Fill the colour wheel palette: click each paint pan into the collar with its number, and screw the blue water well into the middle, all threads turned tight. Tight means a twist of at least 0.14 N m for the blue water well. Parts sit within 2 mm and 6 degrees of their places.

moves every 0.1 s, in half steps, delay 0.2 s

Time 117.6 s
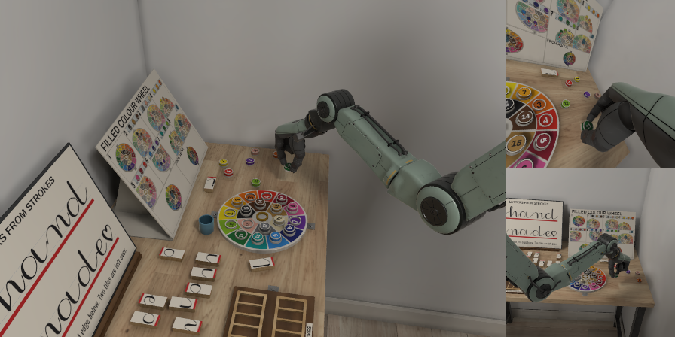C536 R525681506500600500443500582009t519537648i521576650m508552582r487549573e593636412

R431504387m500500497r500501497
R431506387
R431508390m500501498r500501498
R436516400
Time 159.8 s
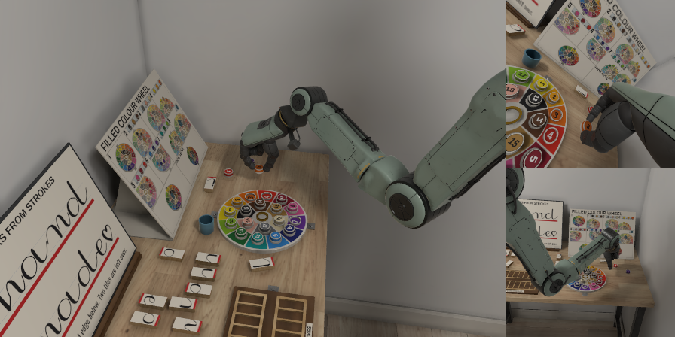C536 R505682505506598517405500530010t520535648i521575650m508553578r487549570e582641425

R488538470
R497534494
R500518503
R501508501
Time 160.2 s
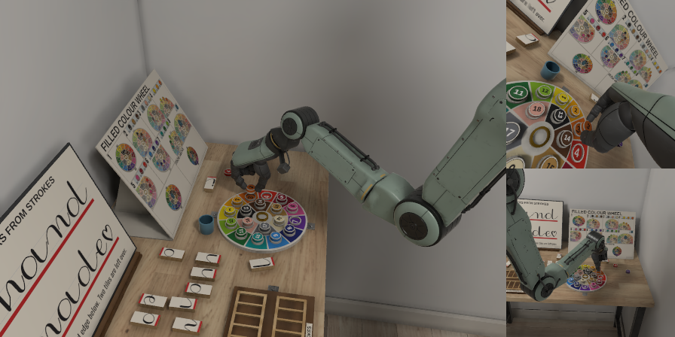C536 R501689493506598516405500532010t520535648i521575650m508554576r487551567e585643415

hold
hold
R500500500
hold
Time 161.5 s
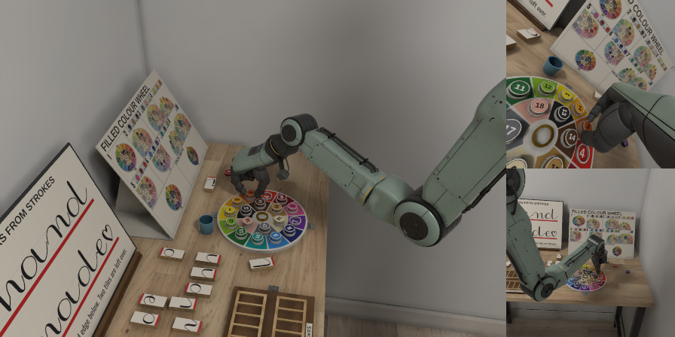C536 R501693493506599516405500532010t520535648i521575650m508554576r487551567e585644415

hold
hold
R500502500t502516496i502484495m500500501r500500501
R500506500t504530489i505471488m500499502r500499502
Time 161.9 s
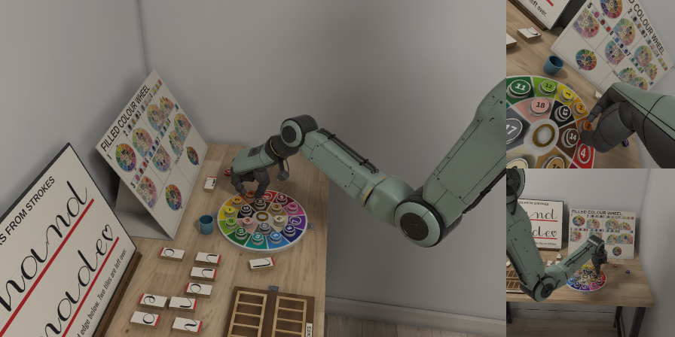C536 R501693493505599516405500532010t520535648i521575650m508554576r487551567e585644415

R500508500t506544480i509458478
R500512500t506545479i509458478m500500501r499500500
R500516500i509458477m500501499r500501499
R500522500
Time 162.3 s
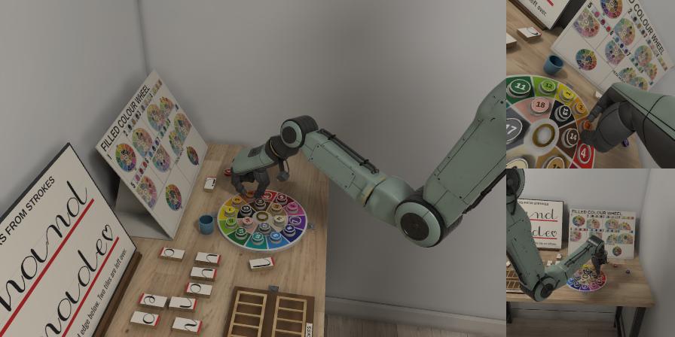C536 R501694493505599516405500532008t520536648i521574649m508553577r487551569e585643415

R500530500
R500536500
R500542500
R500544500
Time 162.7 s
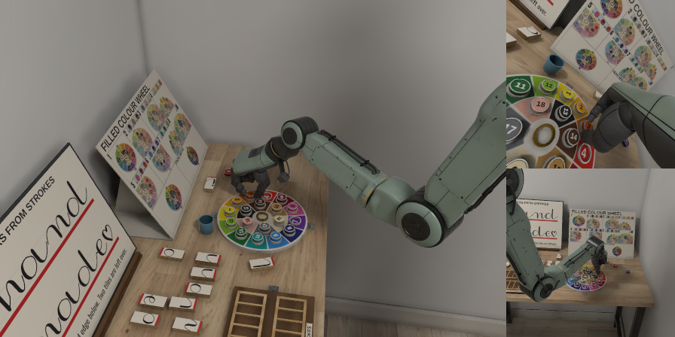C536 R501694493505598517405499532008t519536648i521573649m508554576r487552568e585643415

R501534499
R501522499
R500506500
R501494499
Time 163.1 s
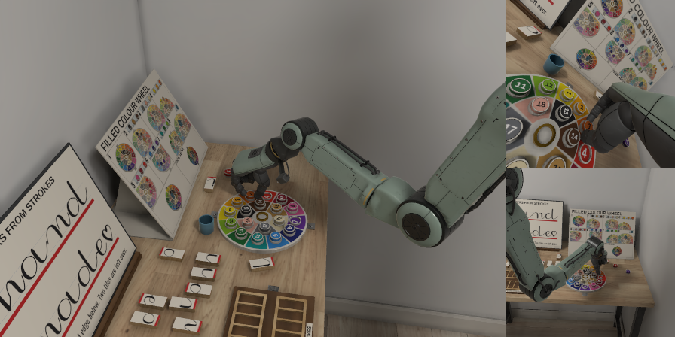C536 R500694493505598517405499533008t519536648i521573649m508554576r487552568e585643415

R501492499
hold
hold
R500496500t503524492i504477492
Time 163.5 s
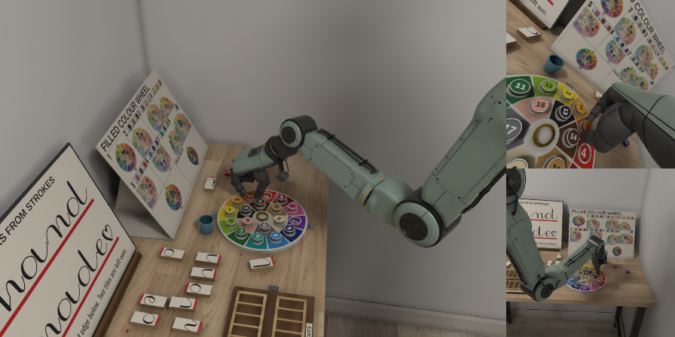C536 R500694493506599516405500532009t519536648i521573649m508554576r487552568e585644415

R500498500t500499500i500499500
Ri500501500
Rt500499500
Ri500500499
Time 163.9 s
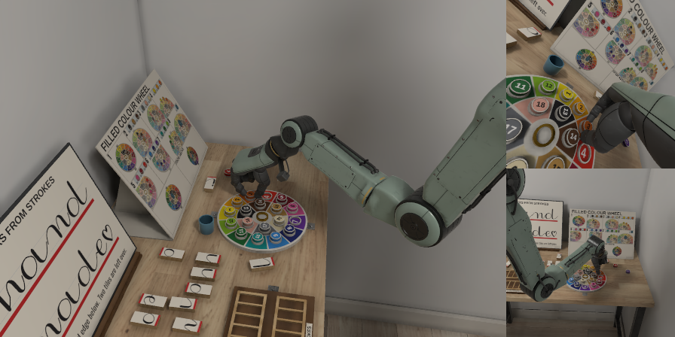C536 R501694493505599516405500532012t519534648i521575650m508554576r487552568e585644415

R500494500500502500500t500500499
R499472501496510501500t500496500i499504500m500500501r500500501
R495450510493520504500t501493500i499508500m500501504r500498505
R479446542491530505500t501494501i499508501m500499508r500499506
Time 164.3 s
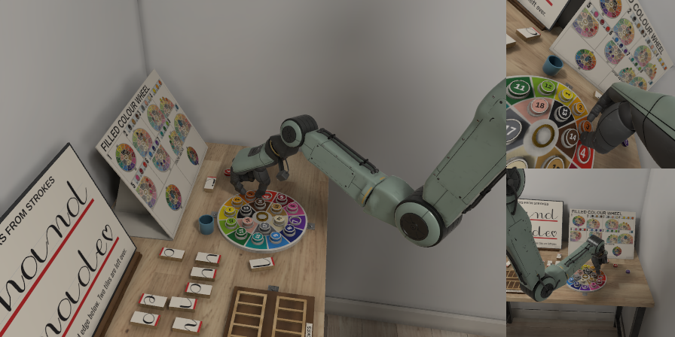C536 R501693493506599516406500534013t519533648i521576649m508554576r487552568e585644415

R462454576490540507500t500498501i499504501m500499505r500499506
R451474597487544507500m500499507r500499506
R446496604486542508500t500501500i500499500m500498505r500498505
R456524587491532508500
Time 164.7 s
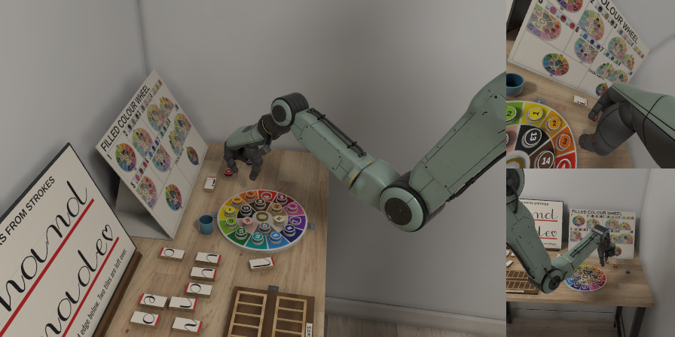C536 R495682504504600507418499557022t520527649i520585650m508553583r487550575e578640422

R468550562497520506500m500500503r500499502
R480560540500510503500r500500501
R491556519
R498544504
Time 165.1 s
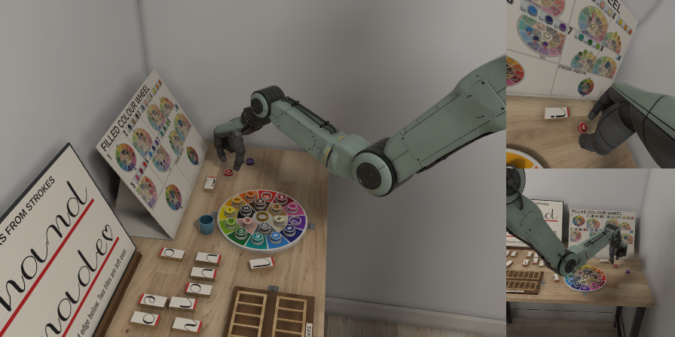C536 R485689521500600499431501573020t520528649i520584650m508552588r487548579e567631437

R501526499
hold
R500504497
hold
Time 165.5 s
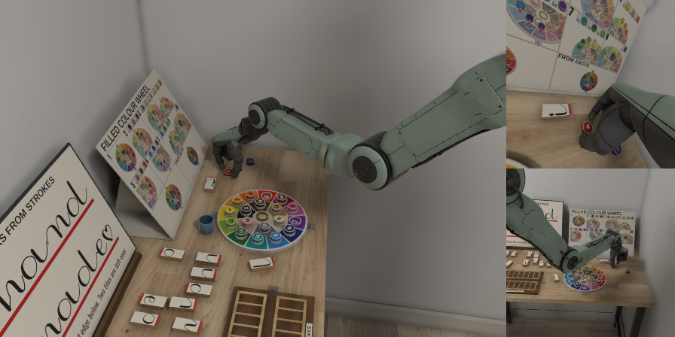C536 R485696523500600500432500573021t520528649i520584650m508552589r487548580e565629440

hold
R500500500
Rt500503500i500497500
Rt500507500i501494500
R501500501t500510500i501491500
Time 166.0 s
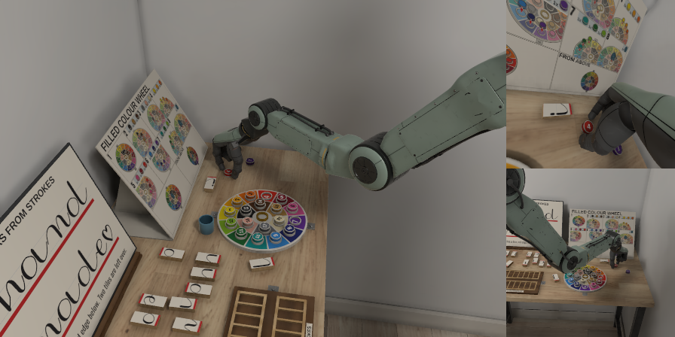C536 R485696523500600500432500573021t520528649i520584650m508552589r487548580e565629439

Rt500501500i500498500
Rt500505499i500495499m500500499r500500499
Rt501509497i501491497m500500496r500500496
Rt501513497i502487497
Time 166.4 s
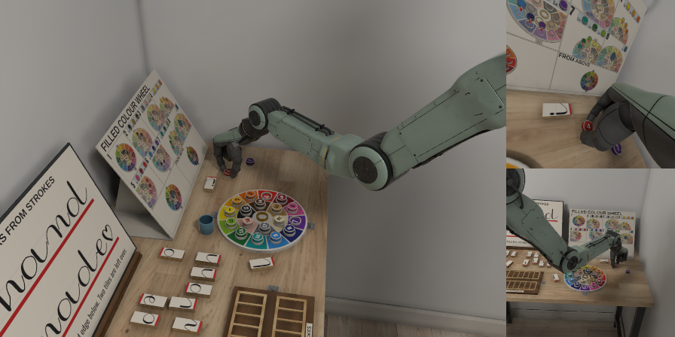C536 R485696523500600500431500573011t520534649i520578650m508552589r487548579e565629439

Rt501512497i502488497m500500496r500500496
Rm500500496r500500497
Rm500500496r500500497
Rm500500496r500500497
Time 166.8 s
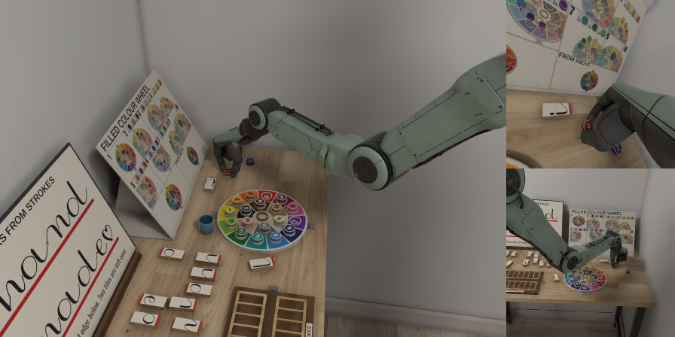C536 R485696523500600500431500573009t520536648i521576650m508552584r487548575e565629439

Rm500500496r500501497
R501490499500502500500
R501472499m500500497r500501497
R506454492500504500500
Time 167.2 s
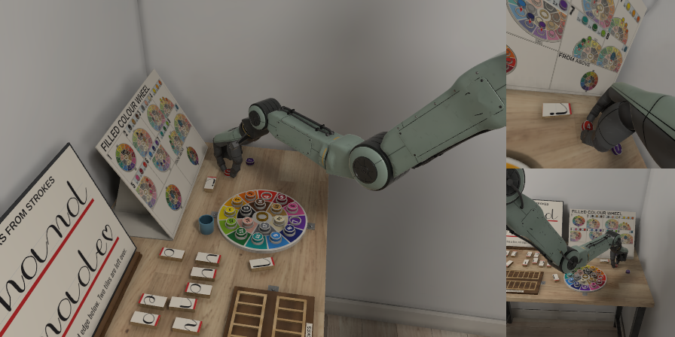C536 R485696523500600500432500573009t520536648i521576650m508553579r487549571e565629439

R521440478500506500500m500501498r500501498
R535440462499508499500
R552462444499508499500m500501499r500502499
R566484430499508499500
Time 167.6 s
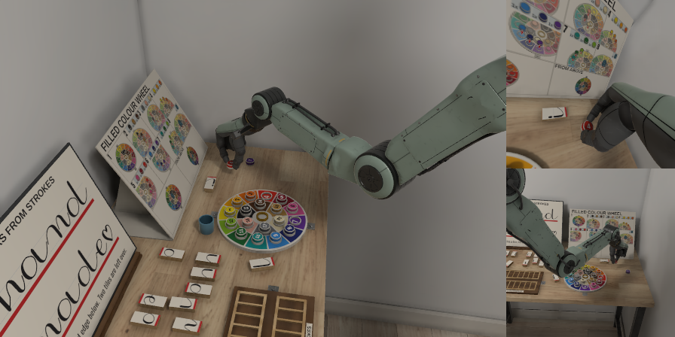C536 R489684518500600500435500576009t520536648i521576650m508553576r487550568e569633434

R575496422499510499500
R575502419499510499500
R565516429499506499500
R552530444499504499500
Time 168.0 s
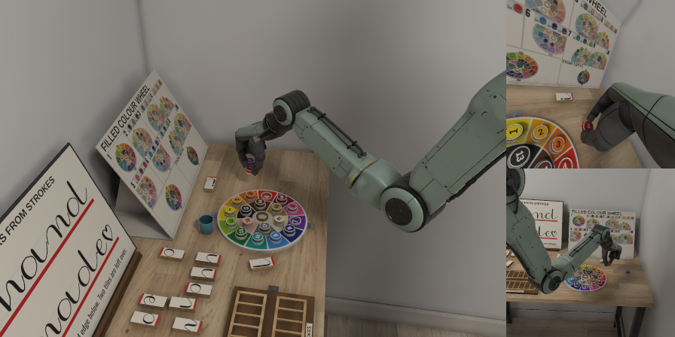C536 R505682502500600501441499581010t520536648i521576650m508554576r487552568e583643418

R529538470
R510538490
R501526499
R500512500
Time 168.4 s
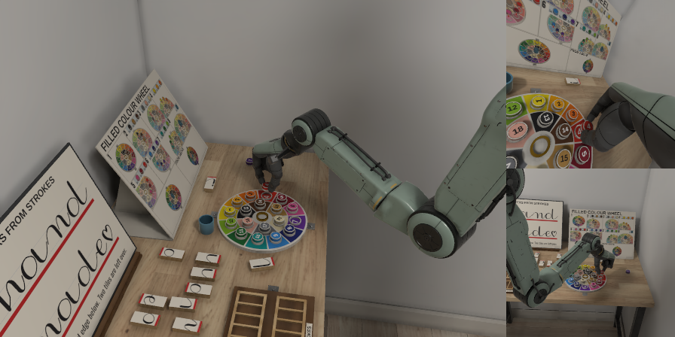C536 R512688495500600500442499582010t520536648i521576650m508554576r487552568e590645410

R500504500
R500502500
hold
hold
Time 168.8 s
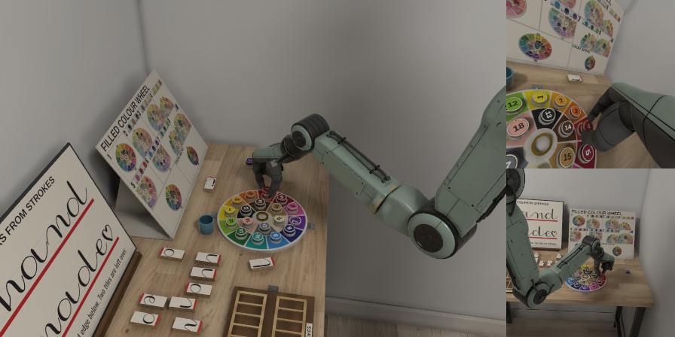C536 R512690495500600500442500582010t520536648i521576650m508554576r487552568e590645409

R500504500
R500508497
R500510497
R500510500
R500508500
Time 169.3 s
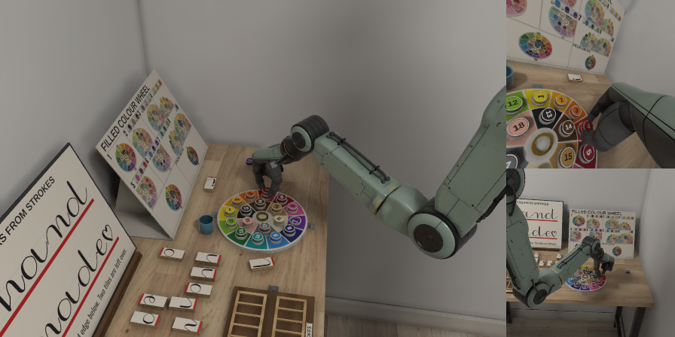C536 R512692494500600500442500582010t520536648i521576650m508554576r487552568e590645409

R500504500
R500502500
hold
hold
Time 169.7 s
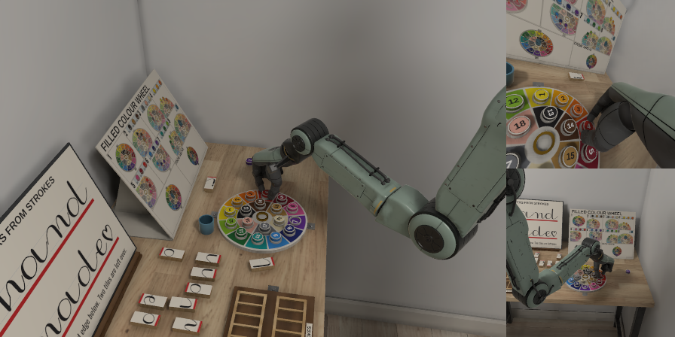C536 R512693494500600500442500582010t520536648i521576650m508554576r487552568e590645409

R500504500t503523492i503478492m500500501r500499501
R500508500t505537484i507464483m500500502
R500510500t507544479i509458478m500500501
R500512500t506544479i509457478r500501500
R500518500m500500499r500501499
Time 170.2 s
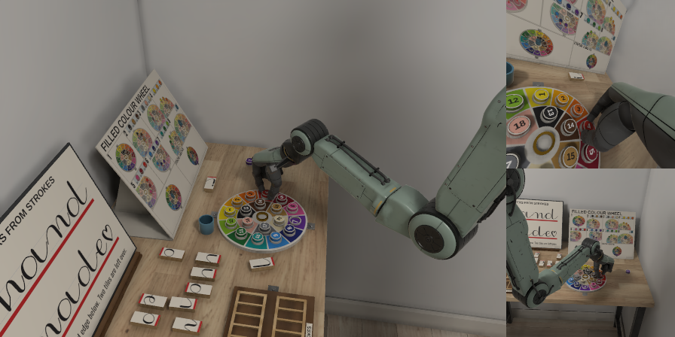C536 R512693494500600500442500582008t520537648i521575649m509554577r487551568e590645409

R500524500
R500530500
R500536500
R500544500
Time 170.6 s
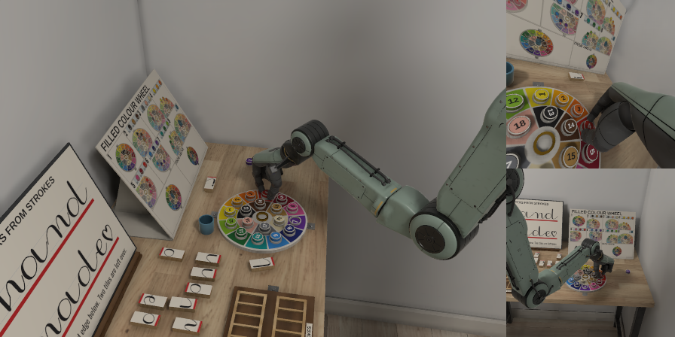C536 R512694494499600501442499582007t520538648i521575649m509554576r487552568e590645409

R501546501
R503534500
R501520499
R501506499
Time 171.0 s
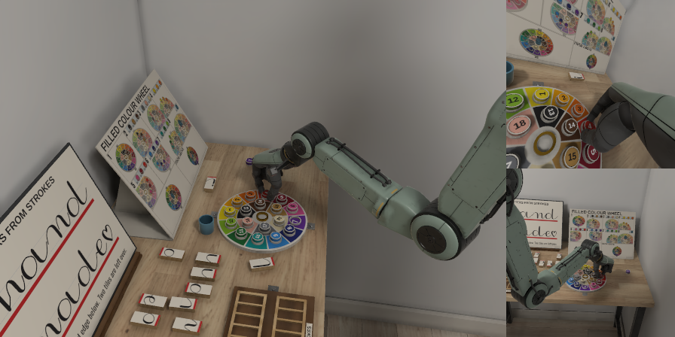C536 R512694494499600501442498582008t520537648i521574649m509554576r487552568e590645409

R501494499
R501492499
Rt505542480i508460480m500501499
hold
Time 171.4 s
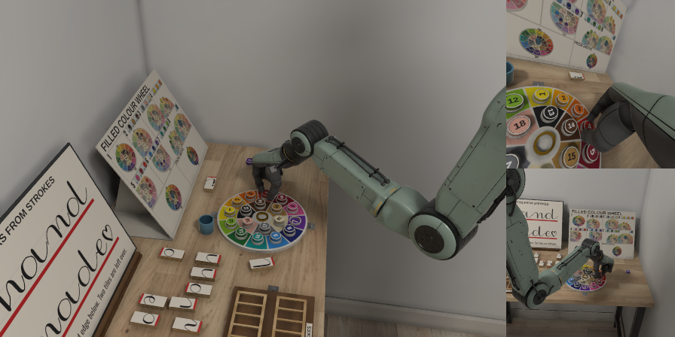C536 R512694494500600500442500582008t520537648i521575649m509554576r487552568e590646409

Rt506544479i509458478
Rt504535486i506467485
R501496501t501512497i502488497
R501498501t500499500i500501500
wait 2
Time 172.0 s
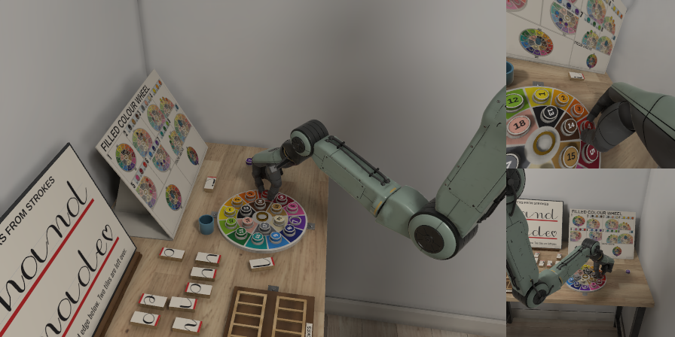C536 R512694494500600500442500582010t520536649i521576650m509555575r487552568e590645409

R500498500t500500499i499500500
R500494500t500498500i500502500
R501474501t500492500i499507500m500499504r500499503
R500454508i499509500m500497505r500499506
R490446539t500495500i499505500m500498509r500499506
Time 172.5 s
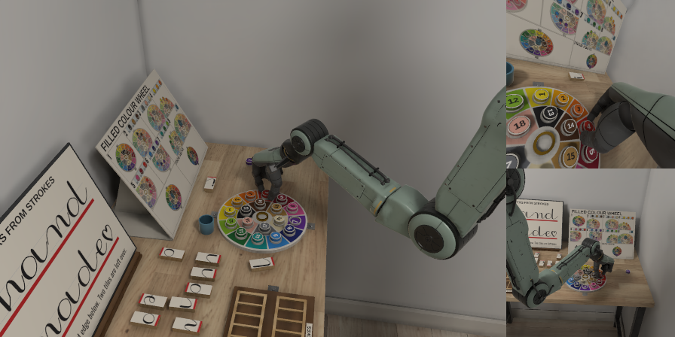C536 R512693494500600500442500582013t520534648i521578650m509555575r487552568e590645409

R480452573t500499500m499499509r500499506
R472472602t500501500i500498500m499500508r500498505
R471492616m500500503r500498505
R473500618m500501502
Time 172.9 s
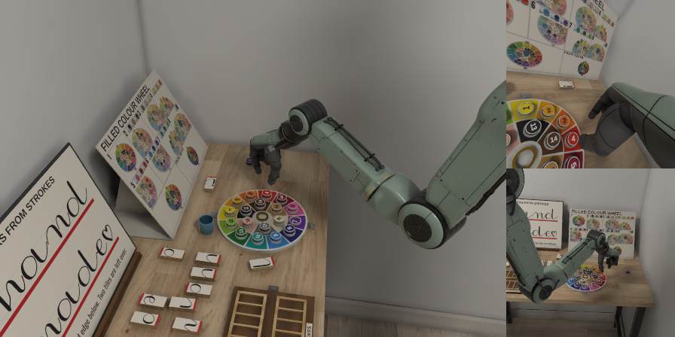C536 R510683503500600500442500582022t520528648i520585650m508552585r487550574e585643417

R473504612
R477528590m500501502
R483556564m500500501
R491564538
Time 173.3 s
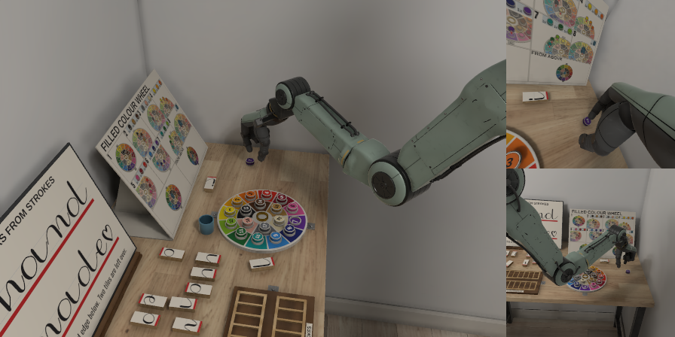C536 R503682528501600499442501582021t520528648i520584650m508552588r487548579e574634437

R497554514
R499538501
R500520497
hold
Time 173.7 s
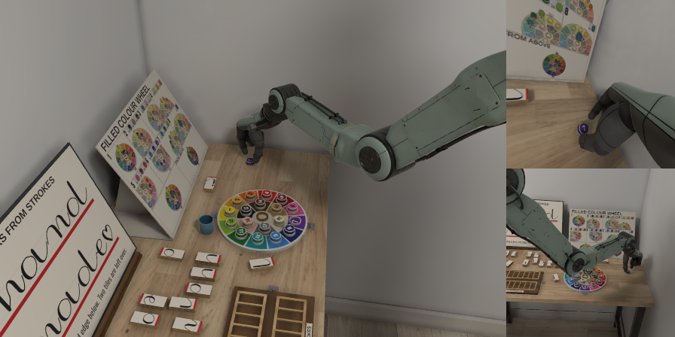C536 R501694538501600499442501582021t520528648i520584650m508552589r487548579e569628445

hold
hold
R499502499t500501500
R500502497t499504500i500496500
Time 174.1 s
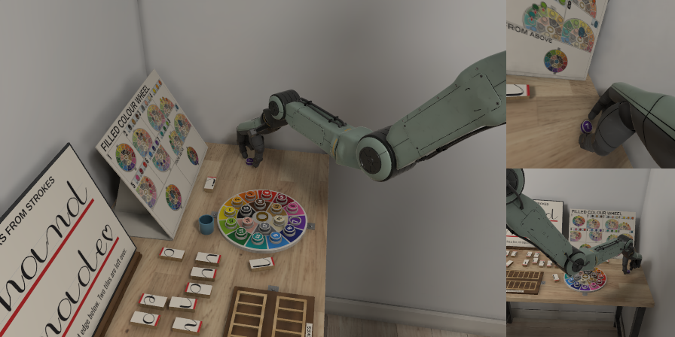C536 R501696538500600500442500582021t520528648i520584650m508552589r487548579e570628445

R500502497t500508500i501492500
R500502500t499510500i501490500
Rt500501500i500499500
R500496500t501505499i501496499m500500498r500500498
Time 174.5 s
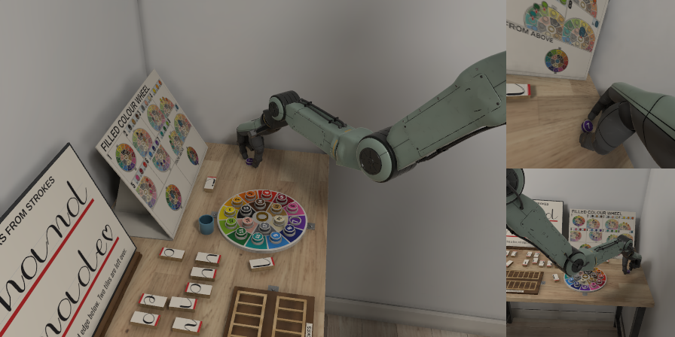C536 R501697537500600500442500582015t519532648i520580650m508552589r487548579e570628445

R501476499500498500500t501509497i501491497m500500496r500500496
R503454494500494500500t501511497i501489497
R511442476500490500500t501511497i502489497m500500496r500500496
R519442455500488500500i502489497m500500496r500500497
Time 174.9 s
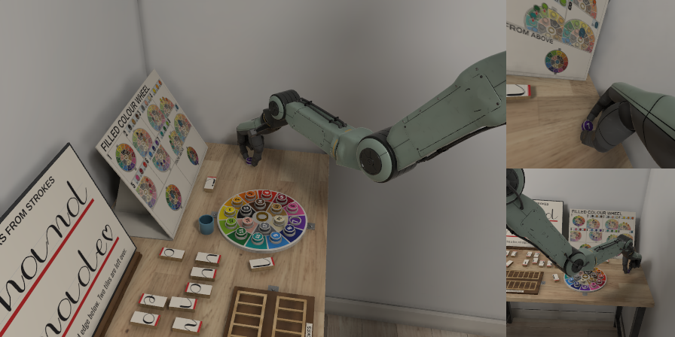C536 R501695537500600500442500581010t520536648i521577650m508552587r487548577e570628444

R528454433500486500500m500500496r500500497
R537476411497484500500m500500496r500501497
R545496393497482500500
R547502386499480499500m500500496r500501497
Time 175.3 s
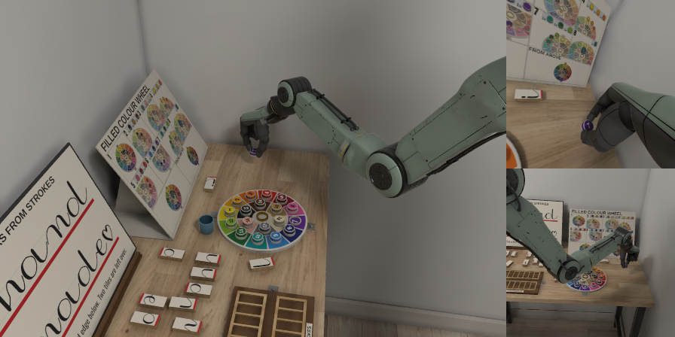C536 R506682526500600501434499575009t520537648i521576650m508553582r487548573e578637433

R548502384499480499500
R548502384497482500500m500501497r500501497
R548504384497482500500
R548504384499480499500
